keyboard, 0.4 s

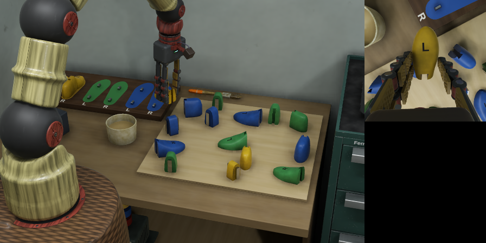R -61 916 1634, -5 100 3, 67 1 74, 44. Base. Camera 1822, -1 53 85, 100 2 0

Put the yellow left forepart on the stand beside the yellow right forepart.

> a91 r4 w58 e15 x9
